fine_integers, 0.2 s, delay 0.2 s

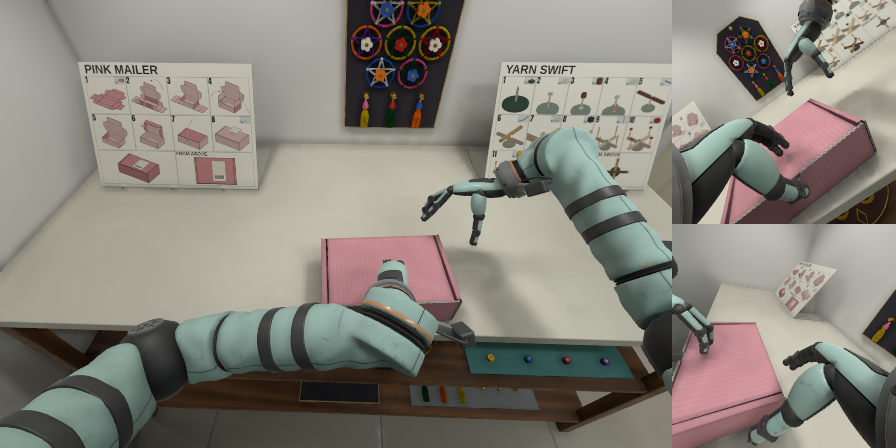R 579 -210 894, -38 32 -87, 66 75 -1, 81, tips 12 -10 103, 17 86 105, 3 90 105. L 452 -103 867, 20 -21 -96, -98 -4 -19, 49, tips 12 -8 105, 18 -70 105, 3 -69 106. Base. Head 0 35. Camera 178 -2 1317, 70 0 -72, 0 -100 0
57911,-20967,89411,-9444,-24686,-2313,8060,1221,-999,10303,1744,8592,10525,322,8990,10520,45163,-10281,86718,22081,-21741,4540,4869,1244,-816,10481,1803,-7005,10543,294,-6885,10599,0,0,0,-6,6140

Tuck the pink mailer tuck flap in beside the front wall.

56477,-23406,91284,-9517,-27315,-2399,8060,1244,-1015,10299,1748,8803,10461,333,9014,10476,44886,-8352,86251,22608,-22970,8179,4919,1250,-814,10482,1799,-6946,10543,310,-7056,10571,2,5,0,-3,6140
